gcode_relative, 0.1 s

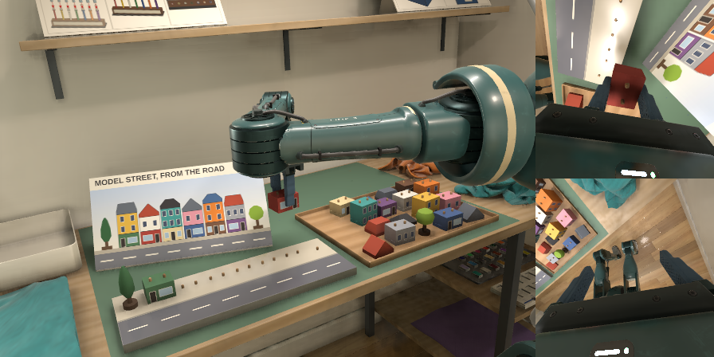R 346 -262 1098, 1 12 -99, -12 -99 -12, 110. L 366 458 922, 0 0 -100, 93 37 0, 43. Base. Camera -556 619 1290, 94 -13 -32, -16 -98 -7

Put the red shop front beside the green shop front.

T2 G91 G1 X-10.9 Y20.4 Z0.6 A0.0 B0.0 C0.0 S32.8
